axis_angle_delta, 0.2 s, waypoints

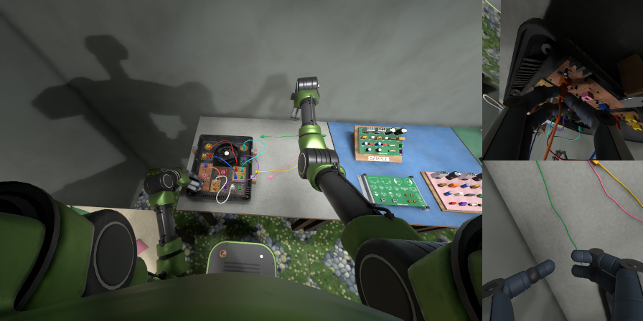R 799 -238 150, 0 0 -100, -97 24 0, 21, tips 0 -19 128, 12 20 129, -12 19 130. L 422 218 57, 18 -58 -80, 83 53 -19, 0, tips 0 9 146, 12 -11 143, -12 1 138. Base. Camera 102 4 802, 52 3 -85, 6 -100 0

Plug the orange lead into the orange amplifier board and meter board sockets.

right position: 0.0 0.0 0.0; gripper: 1.4; thumb: 0.0 0.2 -0.1; index: 0.0 -0.2 0.0; middle: 0.0 -0.2 0.0
left position: -0.1 0.0 -0.6; rotation: 0.00 0.16 0.99 0.4; thumb: 0.0 -2.1 -1.1; index: 0.0 2.3 -1.2; middle: 0.0 0.4 -0.2
